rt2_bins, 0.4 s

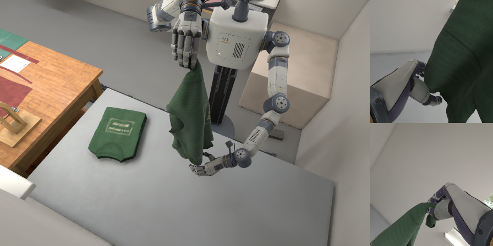R 681 -105 841, 57 10 -82, 80 15 58, 1, tips 14 36 125, 21 52 126, 3 53 127, -13 48 122, -28 49 109. L 703 -27 245, -34 -75 -57, -91 42 0, 75, tips 15 -2 124, 21 -93 126, 4 -91 125, -12 -92 121, -28 -87 109. Base. Camera 1175 -4 1299, -53 -12 -84, -27 96 4

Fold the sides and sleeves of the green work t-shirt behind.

0 128 128 128 128 128 128 255 128 128 128 128 128 128 128 128 128 128 128 128 128 128 128 128 128 128 128 128 128 94 128 123 128 128 133 128 128 133 128 128 133 128 128 140 130 128 128 128
